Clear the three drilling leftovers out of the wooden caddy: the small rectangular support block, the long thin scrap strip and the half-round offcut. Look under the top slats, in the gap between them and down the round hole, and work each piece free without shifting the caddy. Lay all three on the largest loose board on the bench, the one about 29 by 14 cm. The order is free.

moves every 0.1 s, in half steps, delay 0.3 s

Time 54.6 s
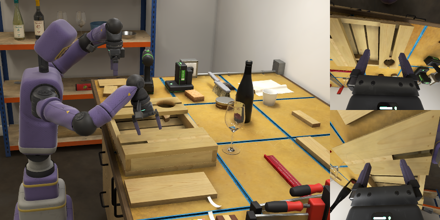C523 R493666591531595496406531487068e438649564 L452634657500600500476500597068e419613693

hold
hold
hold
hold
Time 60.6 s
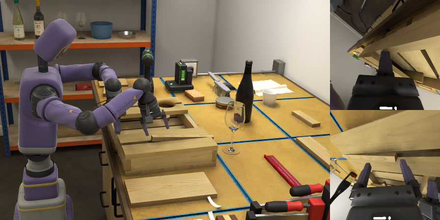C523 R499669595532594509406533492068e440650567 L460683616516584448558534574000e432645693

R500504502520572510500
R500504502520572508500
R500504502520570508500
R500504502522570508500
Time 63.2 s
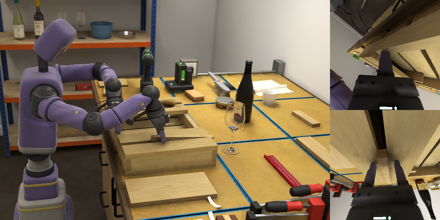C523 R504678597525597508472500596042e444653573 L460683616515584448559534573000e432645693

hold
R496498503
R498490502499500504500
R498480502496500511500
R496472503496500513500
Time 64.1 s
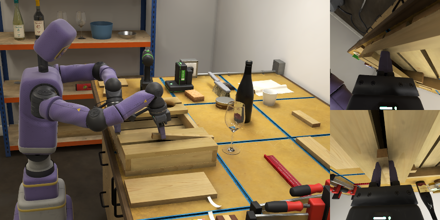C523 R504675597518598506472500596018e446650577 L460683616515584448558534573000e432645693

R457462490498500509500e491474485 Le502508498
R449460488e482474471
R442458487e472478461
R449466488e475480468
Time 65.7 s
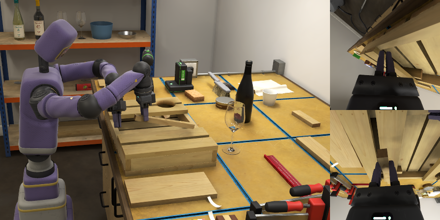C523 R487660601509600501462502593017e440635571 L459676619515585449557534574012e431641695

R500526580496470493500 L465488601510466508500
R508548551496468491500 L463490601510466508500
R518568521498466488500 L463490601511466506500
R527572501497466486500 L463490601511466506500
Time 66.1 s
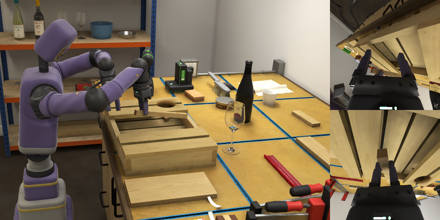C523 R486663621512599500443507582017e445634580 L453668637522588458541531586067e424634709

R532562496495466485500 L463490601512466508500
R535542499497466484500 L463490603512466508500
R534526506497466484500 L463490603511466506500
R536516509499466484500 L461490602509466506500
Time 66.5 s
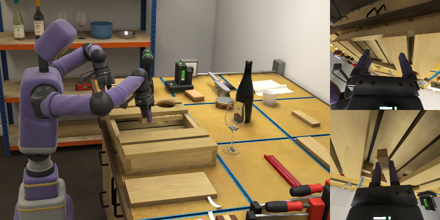C523 R490676628520598501426514565017e448640582 L446665659527592470516526595068e412632724

R539512511499466486500 L462490597509468506500e433508532
R540510515499464486500 L471492577509474506500
R541508520502464487500 L478494555507482505500
R542508526502466487500 L489496529505490503500
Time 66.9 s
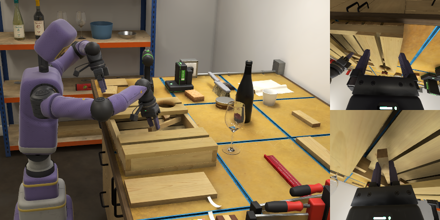C523 R498683629530595506413524544017e448644582 L438663682528595484491520598068e396634735

R542508535502466487500
R537508542504468489500
R530506547504472491500
R526506550502472491500 L496498499
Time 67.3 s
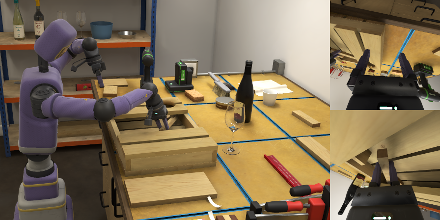C523 R507686634535592515407532519017e450647587 L433662694527596492477515596068e387635739

R524506546502472491500
R512504530503470493500
R498502513501468494500
R490500502499466496500
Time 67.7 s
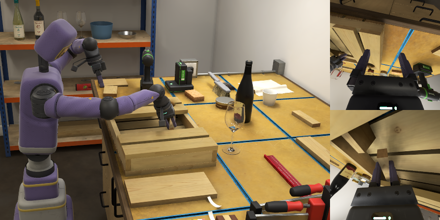C523 R515688644536590525407538498017e452649598 L433662694527596493476514596068e387635739

R485496497499468496500
R483496497498472498500
R483494497498474498500
R481494498498474498500
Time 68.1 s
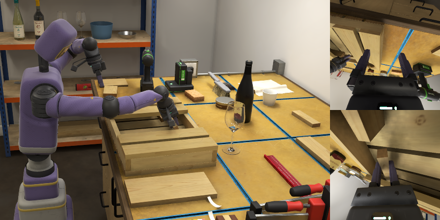C523 R517688649532588534412541476017e453650603 L433662694527596493476514596068e387635739

R480494494498474500500
R480496490498476502500
R477498488496478503500
R474500483495482507500
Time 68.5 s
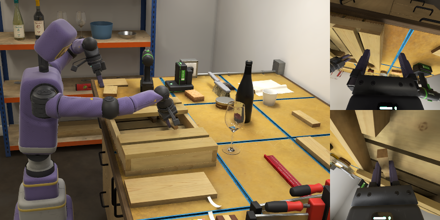C523 R514688649526589538420542457017e453651602 L433662694527596493476514596068e387635739

R468500474494488511500
R455500460491502516500
R442502446490516520500e493494444
R437502441486520523500
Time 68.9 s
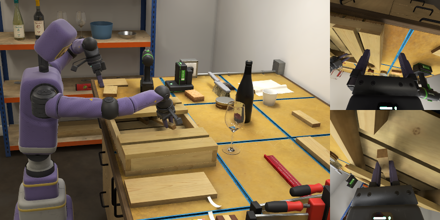C523 R510687647517590539427538443017e453650600 L433662694527596493476514596068e387635739

R438500443485518525500
R444498452483512528500
R451496459481506528500
R463496469482502524500e502486508
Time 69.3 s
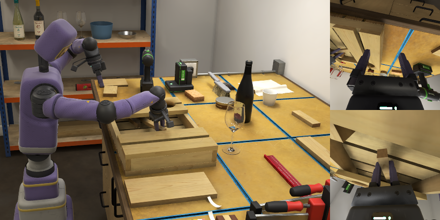C523 R500688636507595531419523447017e451649589 L433662694527596493476514596068e387635739

R473496479487502517500
R484496489
hold
R496498499500500502500
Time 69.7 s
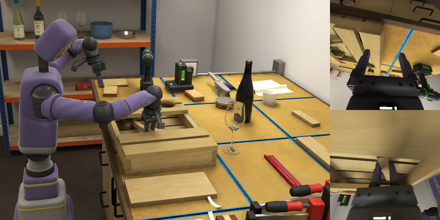C523 R490687627490598519414501449017e450648585 L433662694527596493476514596068e388635739

hold
R498500498500500500500
hold
R496498499
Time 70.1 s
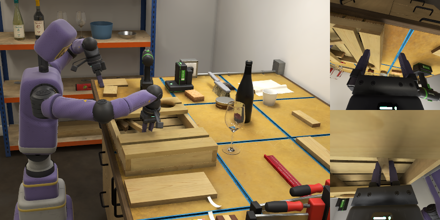C523 R488687626486598516413496450017e449647585 L433662694527596493476514596068e388635739

hold
L496498499
hold
hold
hold
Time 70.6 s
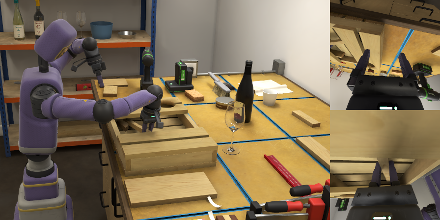C523 R488687626486598516413496450017e449647585 L433662694527596493476514596068e388635739

R494494499498514498500
R492488502495528497500
R488480502493542497500
R486474503491552496500
R485472499489556496500
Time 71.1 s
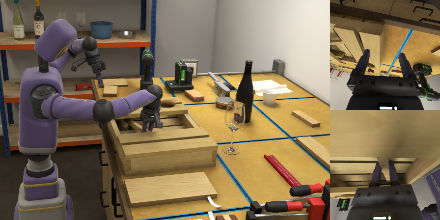C523 R488687626487598516411496454017e449647584 L433662694527596493476514596068e387635739

R487472495487556498500
R488474490488558500500
R485474489488558502500e499480504
R480470490488556502500e496476503
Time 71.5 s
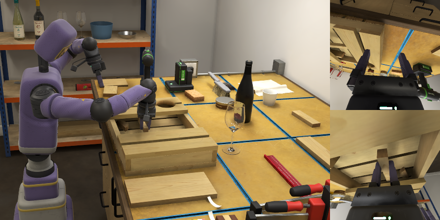C523 R486682627496599512401497489017e448644582 L433662694527596493476514596068e387635739

R472468493487556505500
R463466499487558507500
R458458506489556506500e499470515
R460440516489554508500e495448527
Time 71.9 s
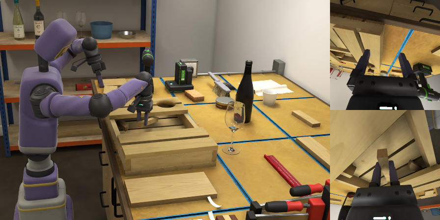C523 R483676624499600504406498533017e447639581 L433662694527596493476514596068e387635739

R465422527490552510500e491430545
R469408531492550510500e485424556
R476410521495546507500e483440548
R493454475500532498500
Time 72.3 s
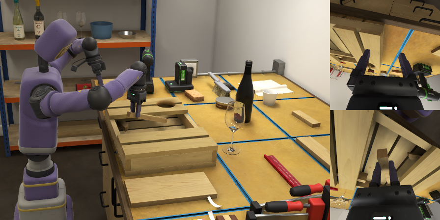C523 R475666626493600496428498570017e446632584 L433662694527596493476514596068e387635739

R511502424504518487500
R520526398507510482500
R522530396507508482500
R521530400505508483500
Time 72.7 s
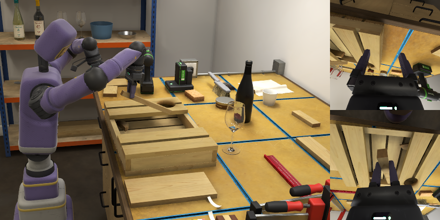C523 R471650628488599494455499589017e442620589 L433662695527596492476514596068e387635739

R521530402504508481500e466534433
R521530400504508481500e464532440
R521530400504506481500
R520530398504506481500
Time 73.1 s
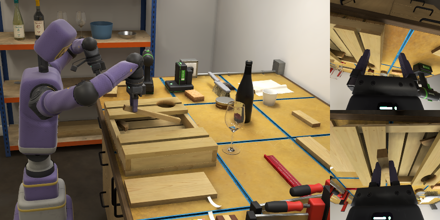C523 R476656606500600500462500592017e436627570 L433662694527596493476514596068e387635739

R522530398504508481500
R523530400504508481500
R521530402504508481500
R520538408503508483500
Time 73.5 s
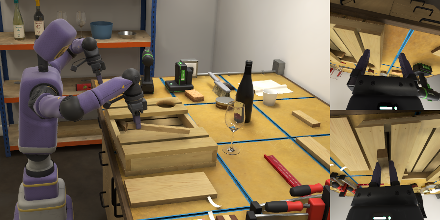C523 R482663584514599505467500594017e428635557 L433662694527596493476514596068e387635739

R516548417501506484500
R511566443502504487500
R504580469
R500580488
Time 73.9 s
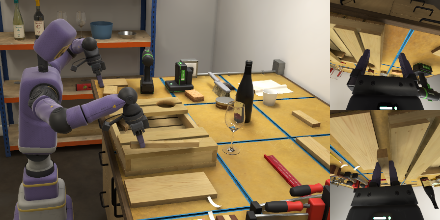C523 R487670563527596508473499596017e421642551 L433662694527596493476514596068e387635739

R498572498498500498500
R496554501
R496532501500500498513
R496514501
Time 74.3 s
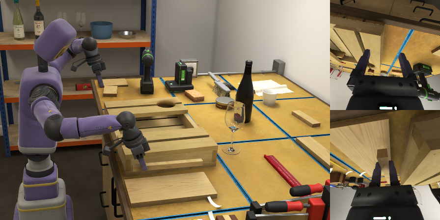C523 R489687555532594509475500597017e417647549 L433662694527596493476514596068e387635739

hold
hold
hold
hold
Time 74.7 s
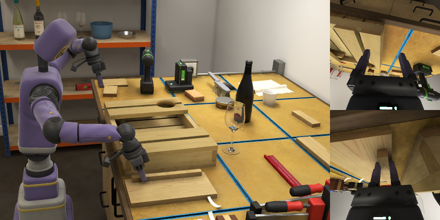C523 R489695554533594508476500597027e416649549 L433662694527596493476514596068e387635739

hold
hold
R498496502
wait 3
R498474502
R498446502
R496422503
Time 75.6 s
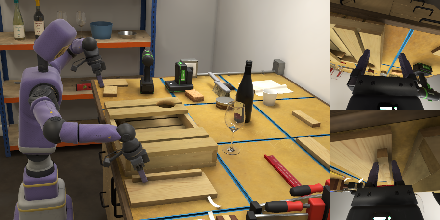C523 R489695555533594508476500597030e417649549 L433662694527596493476514596068e387635739

R495408505500502502512
R491410528504510511500
R487424556508518521500
R480454582512526530500
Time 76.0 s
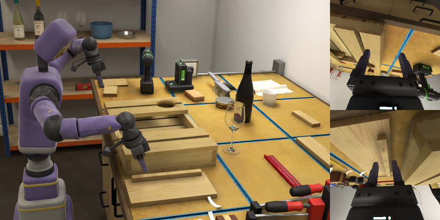C523 R489682555533594508476500597030e417647549 L433662694527596493476514596068e387635739

R473482601516532540500
R473494609519536543500e544472538
R471498610519538543500
R471496610517538544500
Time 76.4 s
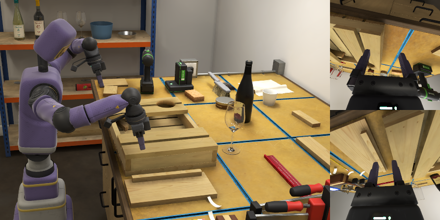C523 R486669568517598511492490599034e424642553 L433662694527596493476514596068e387635739

R471498612519536543500
R474498613519536543500
R473496611519536543500
R474494613521538543500
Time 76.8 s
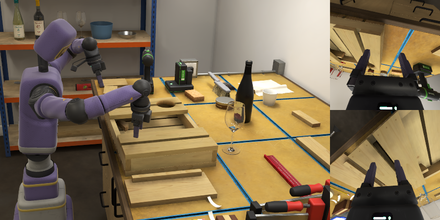C523 R481668592490597522525481595042e433637561 L433662694527596493476514596068e388635739

R474494613519538543500e529500541
R475498611519536543500
R478506604518536541500
R481524589517532535500
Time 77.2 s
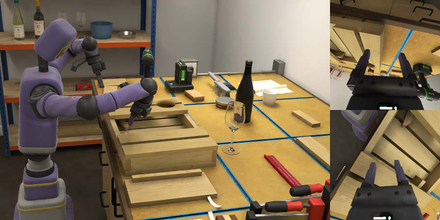C523 R475668616469586541556482581042e440637570 L433662694527596493476514596068e387635739

R484542573514526528500
R489554555510520520500
R490560543507516517500
R492556532507512513500
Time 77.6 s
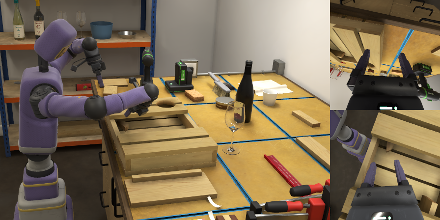C523 R471671637459570558577492564042e445640576 L433662694527596493476514596068e387635739

R493544524506510509500
R495524513503506505500
hold
hold
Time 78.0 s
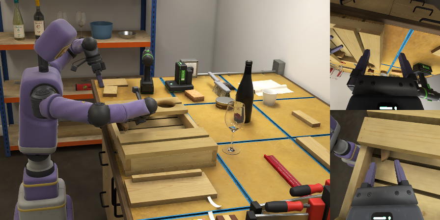C523 R470683646457562566583499555042e447647578 L433662694527596493476514596068e387635739

hold
hold
hold
R497500496
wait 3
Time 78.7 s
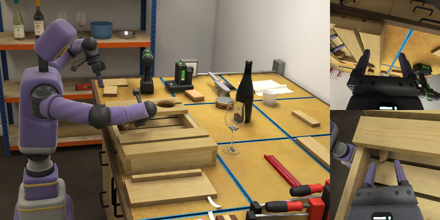C523 R470685647457560567584500554042e447649579 L433662694527596493476514596068e387635739

R488508513
R480518524500500502500
R476526531502500502500
R474528534
R477524529
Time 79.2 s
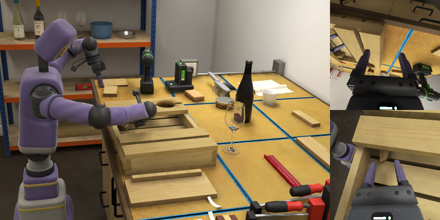C523 R469686648457560567584500554042e447650579 L433662694527596493476514596068e387635739

R482518522
R487512517
R490510512502500502500
R493504505
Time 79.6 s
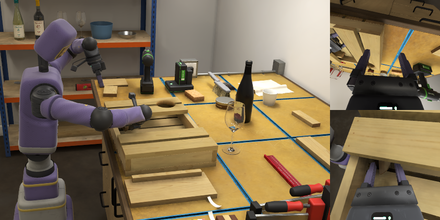C523 R464692655457559568584500554042e448653581 L433662694527596493476514596068e387635739

R496500501
hold
R498498498500500500494
R498498498
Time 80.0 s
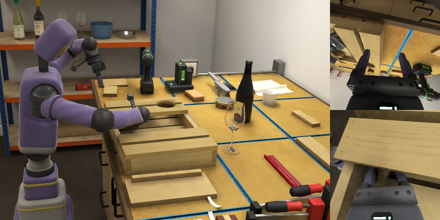C523 R462695658456558568584500554042e449654583 L433662694527596493476514596068e387635739

hold
hold
R498498498500500498494
hold
R498500498500502500494
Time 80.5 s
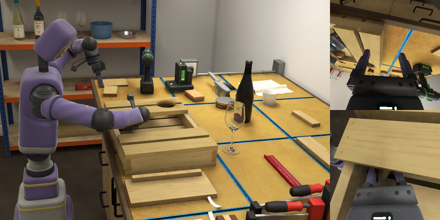C523 R462695658456558568584500554036e449654583 L433662694527596493476514596068e387635739

hold
R497498496
R502490489
R508482480
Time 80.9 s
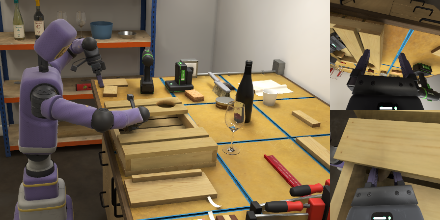C523 R462695658457559568585500553031e449654582 L433662694527596493476514596068e387635739

R511478475
R513478473
R512482469
R511486465
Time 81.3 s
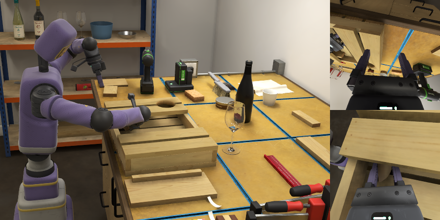C523 R464692655457559568585500553031e448654581 L433662694527596493476514596068e387635739

R511488461
R508486460
R506464468
R504440477
